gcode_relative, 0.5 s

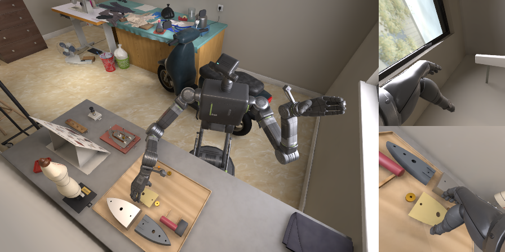R 610 -358 53, 1 0 -100, 94 -35 1, 90, tips 15 -5 124, 21 100 125, 4 99 126, -13 100 122, -27 96 106. L 412 310 663, 84 -32 44, 0 -81 -59, 96, tips 15 12 123, 21 -106 124, 4 -106 125, -13 -107 122, -28 -104 102. Base. Camera 986 -58 1088, -66 -11 -74, -19 98 3

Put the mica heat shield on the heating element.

T1 G91 G1 X0.3 Y-0.1 Z-24.9 A0.0 B0.0 C0.0 S89.6
